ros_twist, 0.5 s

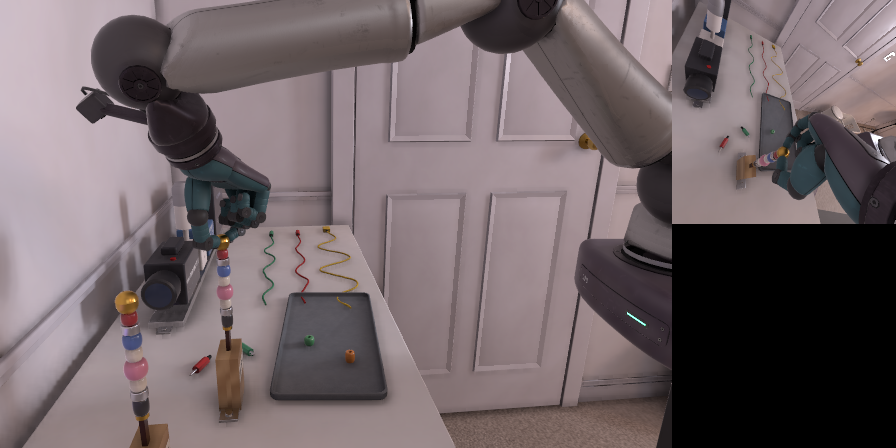R 646 47 215, 0 0 -100, -41 -91 0, 6, tips 18 32 106, 18 61 108, 7 45 63, -11 43 56, -22 42 51. Base. Camera 507 572 401, 1 -96 -28, -100 -1 0

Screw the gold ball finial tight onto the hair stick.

twist: {linear: {x: 0.000, y: -0.001, z: 0.000}, angular: {x: 0.00, y: 0.00, z: 0.02}}
gripper: {position: 0.012}
thumb: {thumb_x: -0.001, thumb_y: -0.019, thumb_z: 0.006}
index: {index_x: -0.004, index_y: 0.023, index_z: 0.007}
middle: {middle_x: 0.000, middle_y: 0.000, middle_z: 0.000}
ring: {ring_x: 0.000, ring_y: 0.000, ring_z: 0.000}
little: {little_x: 0.000, little_y: 0.000, little_z: 0.000}
cmd_vel: {linear: {x: 0.000, y: 0.000}, angular: {z: 0.000}}
